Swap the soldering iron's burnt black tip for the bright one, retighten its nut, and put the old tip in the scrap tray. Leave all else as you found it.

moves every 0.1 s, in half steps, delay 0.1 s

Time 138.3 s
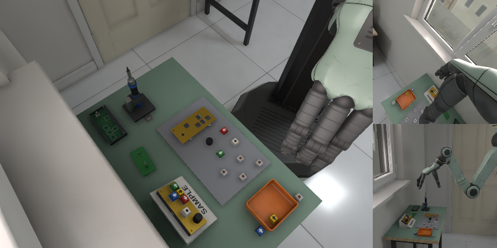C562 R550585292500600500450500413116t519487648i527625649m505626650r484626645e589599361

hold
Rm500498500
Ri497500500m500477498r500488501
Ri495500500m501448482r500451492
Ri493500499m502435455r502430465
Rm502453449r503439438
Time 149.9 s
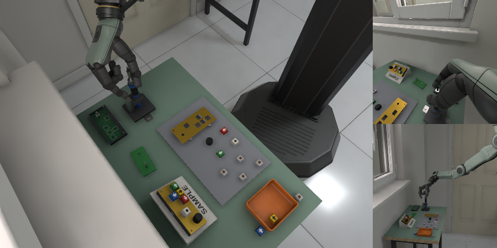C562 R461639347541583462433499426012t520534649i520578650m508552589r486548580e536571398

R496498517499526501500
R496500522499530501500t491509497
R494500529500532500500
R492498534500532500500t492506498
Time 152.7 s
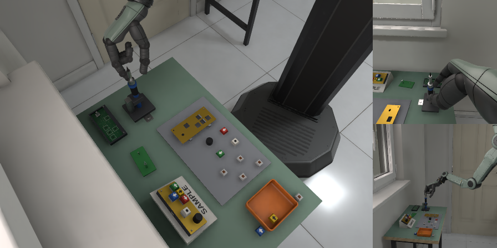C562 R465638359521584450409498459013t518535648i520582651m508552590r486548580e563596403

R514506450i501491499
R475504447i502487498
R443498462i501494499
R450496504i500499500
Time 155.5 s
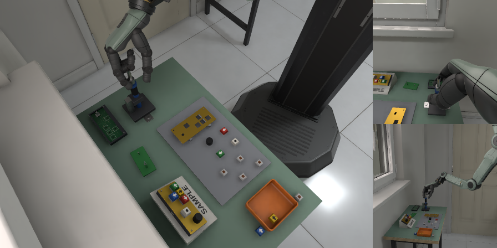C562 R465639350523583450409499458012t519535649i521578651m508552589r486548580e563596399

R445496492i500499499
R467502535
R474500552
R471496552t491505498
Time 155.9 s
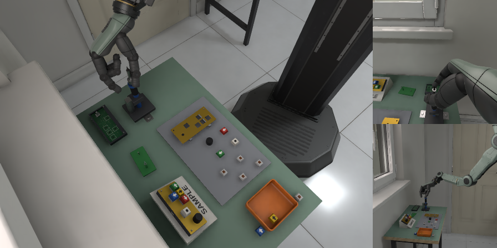C562 R458639350524583449410500457018t529528650i521576650m508553590r486548580e556591399

R498496552t489511497
R540498548t492515497
R564504521t499504499
R548498473t501499501
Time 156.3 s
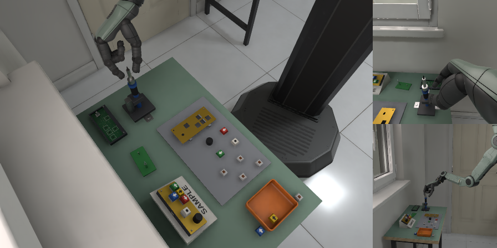C562 R463639361523583449409499458009t517537648i521577650m508553590r486548580e562595404

R530498452
R524500452i500499500
R512504447t501499500i501492499
R472502447i502488499
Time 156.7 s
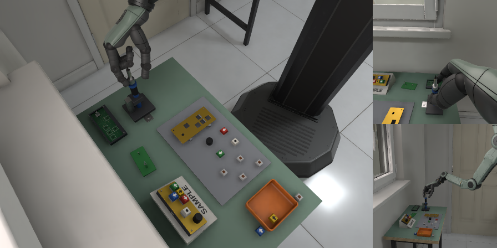C562 R466639351523583449409499458013t519535649i520581650m508553590r486548580e565597400

R441496467
R454498509i500499500
R472502546i499501500
R470498553i499502500
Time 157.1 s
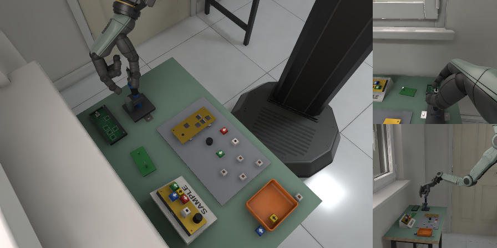C562 R458639349524583449410500457015t527530650i521576650m508553590r486548580e556591399

R480496553t490508499
R515496551t489515497
R557502540
R559502504t500501500
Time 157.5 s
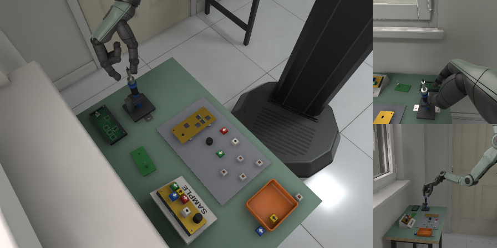C562 R459638360523583449409499457011t518536648i520577650m508553590r486548580e556591403

R539498460
R523498450t502498501
R526502451
R497506449i502489499
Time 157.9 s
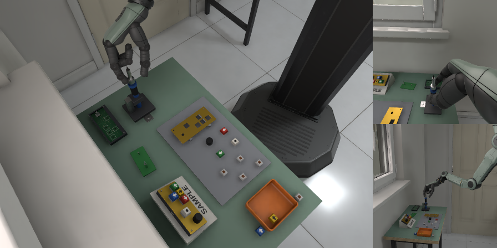C562 R465638355522583449409498458016t519535649i519587651m508553590r486548580e564597402

R452500449i502489498
R443496484i500497499
R464502529
R474502552i499502501
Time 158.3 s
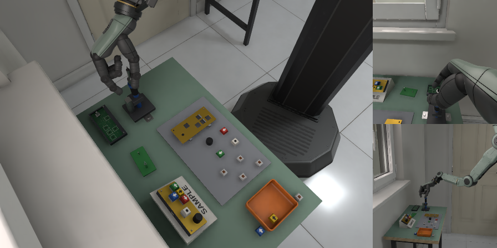C562 R458638349524583449410500457014t526531650i521576650m508553590r486548580e556591399

R467496553t492504499
R468496542t489510498i500501500
R476498521t491516497
Rt498505499
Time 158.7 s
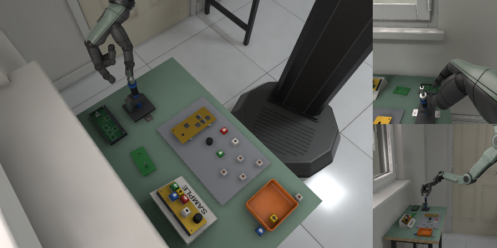C562 R454638357523583449410499457013t518534649i521578650m508553590r486548580e552588402

R502498496t501500500
R507496496t503498500
R528498510t502498500
R555500529
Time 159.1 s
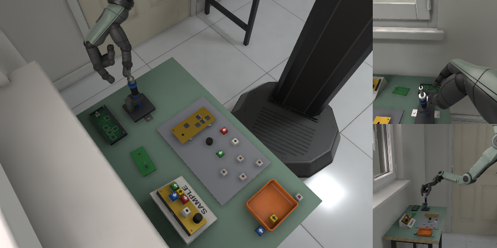C562 R455638357523583450410499457011t519535648i521577650m508553590r486548580e554589402

R568502525
R550500488
R528500456
R520500450
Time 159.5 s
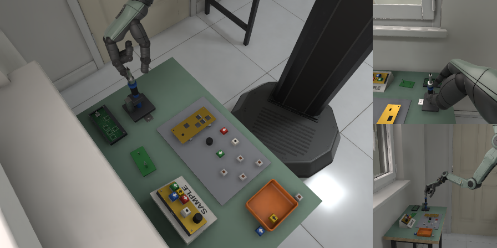C562 R465638358521584450409498459015t519535648i520583651m508553590r486548580e564597402

R517504447i501494499
R482504446i502488499
R444498458
R448496498i500499500
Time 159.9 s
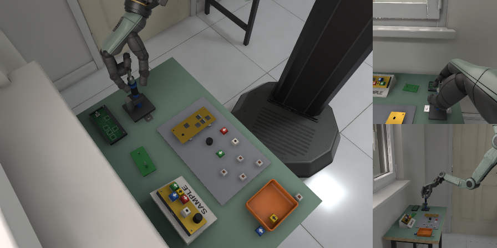C562 R461638347523583449410499457011t519534648i521576650m508552589r486548580e558593398

R469502541i499501500
R471498552i499502500
R474496552t491508499
R507494550t490514498
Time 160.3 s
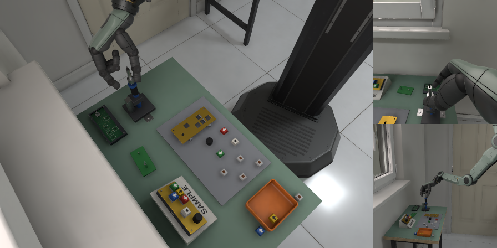C562 R457638354524583449410499457023t524523650i521577650m508553590r486548580e555590400

R550500541t496511498
R562504509t500502500
R545498466t502498500
R527498452
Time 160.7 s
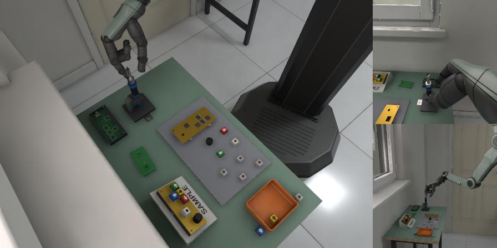C562 R465638359521584450409499459011t518536649i520579650m508553590r486548580e564596403

R526500451
R505506445i501491499
R461504444i502487498
R441496475i500496499
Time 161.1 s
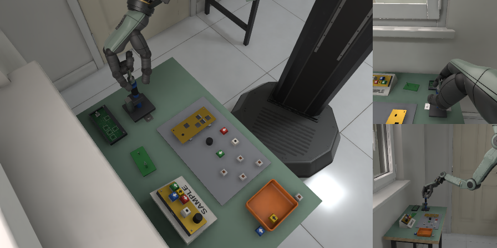C562 R463638348523583449410499457011t519535648i521577650m508552589r486548580e561594399

R458500521i500501500
R473502551
R470496553
R486494550t491511498
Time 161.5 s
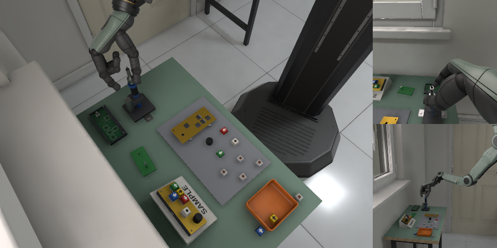C562 R456638354524583449410499457022t522524650i521578650m508553590r486548580e554589401

R527498543t495514498
R565504531t499504500
R557500492t501500500
R534498457t502498500
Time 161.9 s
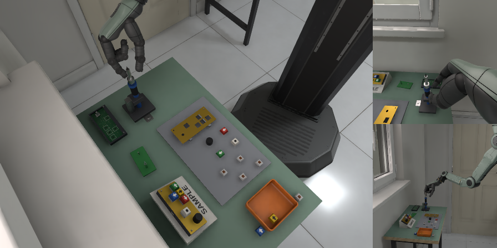C562 R463638361523583449409499458010t518537648i521578650m508553590r486548580e561594404

R520500453
R521504452i501495499
R489506451i502488498
R446498454i501492499
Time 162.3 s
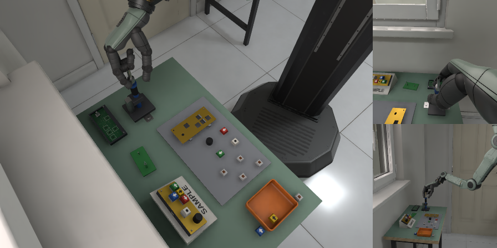C562 R466638351523583449410499457012t520535648i521580650m508553590r486548580e565597400

R444496494i500499500
R470500535
R499490541i499502500
R517476528t491505499
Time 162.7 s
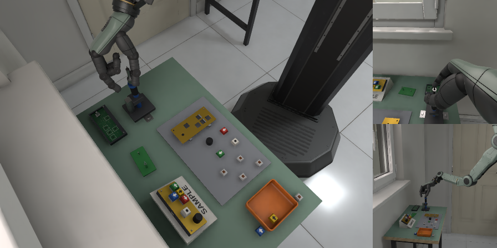C562 R459637351524583450410500457017t524529649i521577650m508553590r486548580e557592400

R515474516t493507499
R512486508t497505499
R506496500t500501500
R503500497
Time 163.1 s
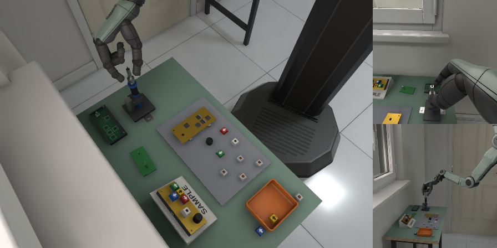C562 R461634354523583449410499457010t518536648i521577650m508553590r486548580e559593401

Rt502499500
hold
Rt501500500
Rt500504500i500496500
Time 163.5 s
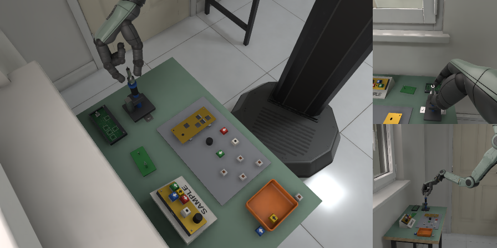C562 R461634354523583449410499457011t519535648i521577650m508553590r486548580e560594401

hold
R501498501
Rt500503500i501496500
Rt500503500i500496500
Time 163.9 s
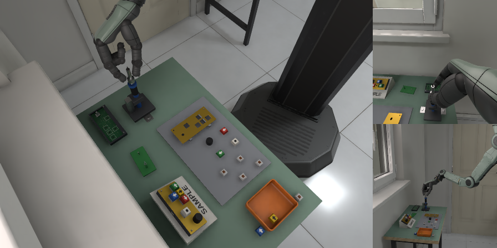C562 R461633354523583449410499457005t520539648i521573650m508553590r486548580e560594401

Ri500496500
Rt500503500i500496500
Rt500503500i501496500
R500500500t500503500i501496500
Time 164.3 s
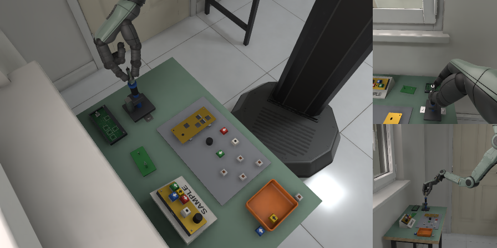C562 R461633354523583449410499457000t520543648i522569650m508553590r486548580e560594401

Rt500499500i500499500
Rt500503499i500496499m500500498r500500498
Rt500504499i500496498m500499496r500500496
Rt501506499i501495499
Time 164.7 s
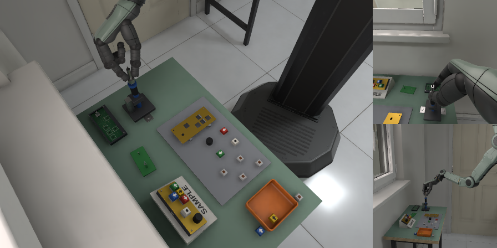C562 R461633354523583449410499457000t520543648i522567650m508553589r486548579e560594401

Rm500500496r500500496
R500500500i501495499m501500496r500500497
Rt500504499m501500496r500500497
Rm500500496r500501497
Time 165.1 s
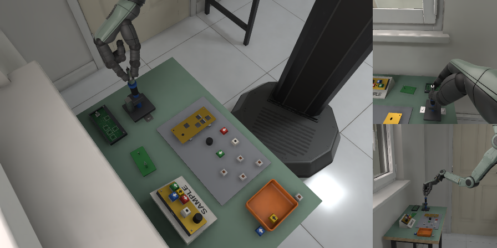C562 R461633354523583449410499457000t520544649i522567651m508552583r486549574e560594401

hold
hold
R500498500
R500494500
R500492500
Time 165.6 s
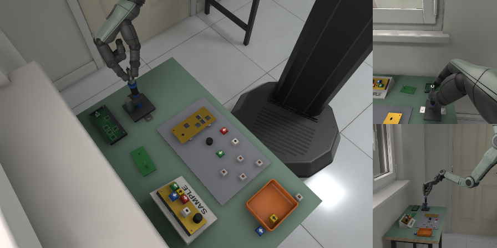C562 R461633354523583449410499457000t520543649i522567651m508552580r486550571e559594401

R500490500
R500488500
R500476500
R501462499
